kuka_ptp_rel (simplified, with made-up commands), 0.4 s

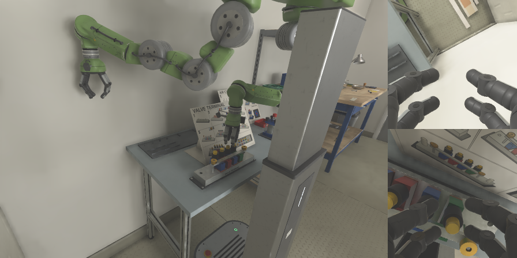R joints -58 -60 65 94 137 124 -100, 194 -13 126, 0 0 -100, 42 -91 0, 28, tips 19 -22 146, 18 22 147, -18 21 147, -18 -22 147. L joints 30 33 62 16 123 144 -28, 560 478 343, 0 -1 -100, 51 86 0, 30, tips 19 23 147, 18 -23 147, -18 -23 146, -18 23 147. Torso joints 823. Base. Camera -329 687 551, 69 -60 -40, -64 -77 4

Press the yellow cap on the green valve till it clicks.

R: PTP_REL {A1 -0.01, A2 0.69, A3 -1.18, A4 -0.41, A5 0.84, A6 -1.42, A7 0.85}
R: GRIP(28.1)
L: GRIP(29.2)
